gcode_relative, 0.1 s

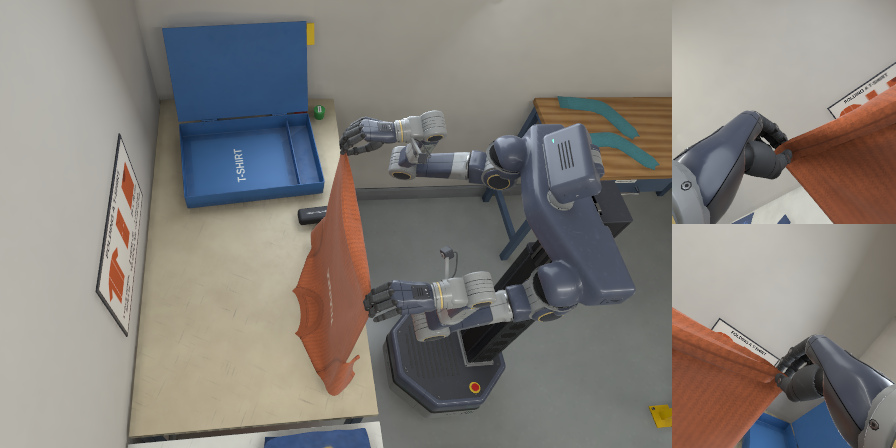R 561 -209 1366, 67 0 -74, 74 0 67, 0, tips 17 45 122, 21 62 126, 3 60 126, -12 53 122, -28 55 109. L 557 240 1366, 67 0 -74, -74 -1 -67, 0, tips 16 -45 121, 20 -61 125, 4 -59 125, -12 -55 122, -28 -57 110. Base. Camera 799 702 2462, -14 -52 -84, -99 11 10

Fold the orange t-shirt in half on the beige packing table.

T1 G91 G1 X-2.4 Y0.1 Z7.3 A0.0 B-0.4 C0.0 S0.0
T2 G91 G1 X-2.4 Y0.3 Z7.4 A0.0 B0.0 C0.0 S0.1
